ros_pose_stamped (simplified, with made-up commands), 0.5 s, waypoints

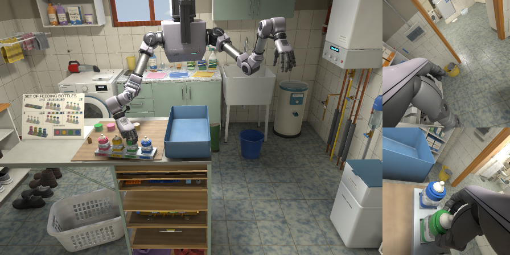R 555 -395 104, -1 -1 -100, 81 59 -1, 47, tips 14 15 124, 23 78 125, 5 77 125, -11 40 61, -27 38 55. L 593 425 471, 0 0 -100, -100 0 0, 96, tips 15 12 123, 26 -105 124, 5 -106 125, -16 -106 122, -40 -102 103. Base. Camera 1880 -245 851, -88 13 -47, 16 99 -3
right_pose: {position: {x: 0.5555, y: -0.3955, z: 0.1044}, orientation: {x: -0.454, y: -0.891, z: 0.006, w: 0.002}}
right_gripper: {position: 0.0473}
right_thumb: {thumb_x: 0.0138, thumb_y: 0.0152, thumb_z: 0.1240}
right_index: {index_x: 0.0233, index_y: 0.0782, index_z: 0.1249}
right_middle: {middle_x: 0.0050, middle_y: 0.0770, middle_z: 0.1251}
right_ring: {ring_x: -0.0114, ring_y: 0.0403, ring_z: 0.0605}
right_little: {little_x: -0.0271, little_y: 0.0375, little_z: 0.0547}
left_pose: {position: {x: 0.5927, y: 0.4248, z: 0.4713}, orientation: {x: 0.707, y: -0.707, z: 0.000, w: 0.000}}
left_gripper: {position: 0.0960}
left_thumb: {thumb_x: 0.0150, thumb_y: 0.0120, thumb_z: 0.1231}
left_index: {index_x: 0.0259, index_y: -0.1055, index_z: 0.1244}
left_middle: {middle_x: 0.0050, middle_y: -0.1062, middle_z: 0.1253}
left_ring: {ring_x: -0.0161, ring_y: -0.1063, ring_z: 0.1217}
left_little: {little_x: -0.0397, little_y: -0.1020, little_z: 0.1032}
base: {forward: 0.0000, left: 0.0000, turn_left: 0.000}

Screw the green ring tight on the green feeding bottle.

right_pose: {position: {x: 0.5558, y: -0.3953, z: 0.1034}, orientation: {x: -0.804, y: -0.595, z: 0.002, w: -0.002}}
right_gripper: {position: 0.0324}
right_thumb: {thumb_x: 0.0169, thumb_y: 0.0373, thumb_z: 0.1200}
right_index: {index_x: 0.0224, index_y: 0.0668, index_z: 0.1231}
right_middle: {middle_x: 0.0050, middle_y: 0.0654, middle_z: 0.1221}
right_ring: {ring_x: -0.0115, ring_y: 0.0413, ring_z: 0.0569}
right_little: {little_x: -0.0272, little_y: 0.0388, little_z: 0.0520}
left_pose: {position: {x: 0.5926, y: 0.4248, z: 0.4712}, orientation: {x: 0.707, y: -0.707, z: 0.000, w: 0.000}}
left_thumb: {thumb_x: 0.0150, thumb_y: 0.0119, thumb_z: 0.1231}
left_index: {index_x: 0.0259, index_y: -0.1054, index_z: 0.1244}
base: {forward: 0.0001, left: 0.0000, turn_left: 0.000}
